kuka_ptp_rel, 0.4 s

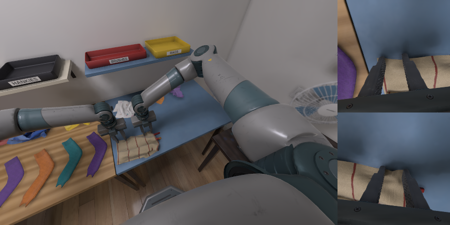R joints 92 17 -120 105 83 -61 88, 532 -50 13, 0 0 -100, 1 -100 0, 37. L joints 86 28 -112 106 79 -68 81, 543 115 13, 0 0 -100, 0 -100 0, 36. Torso joints 710. Base. Head -23 49. Camera 127 -29 652, 60 -25 -76, -38 -92 0

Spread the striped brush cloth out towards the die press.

R: PTP_REL {A1 0.02, A2 -0.02, A3 -0.04, A4 0.13, A5 -0.23, A6 0.01, A7 0.25}
R: GRIP(36.7)
L: PTP_REL {A1 -0.01, A2 0.16, A3 -0.01, A4 0.28, A5 -0.31, A6 0.12, A7 0.21}
